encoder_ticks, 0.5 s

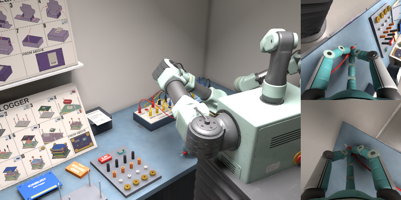R joints 98 49 -126 108 99 -116 6, 473 -443 38, 9 -66 -75, -10 74 -66, 4, tips 0 -7 143, 12 3 145, -10 3 145. L joints 98 -8 -124 99 148 -114 58, 349 65 39, -15 65 -75, -17 73 66, 5, tips 0 7 145, 11 -3 145, -12 -3 146. Torso joints 368. Base. Camera -603 701 910, 78 -38 -49, -44 -90 0
3160,2602,615,3281,3178,728,2122,4,0,-7,143,12,3,145,-10,3,145,3168,1961,641,3170,3730,754,2710,5,0,7,145,11,-3,145,-12,-3,146,368,0,0,2048

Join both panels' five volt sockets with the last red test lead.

3209,2605,611,3303,3229,698,2128,0,0,-4,142,-4,-1,136,5,-3,135,3211,1964,659,3185,3775,738,2711,0,0,1,141,-5,3,135,5,3,135,368,0,0,2048
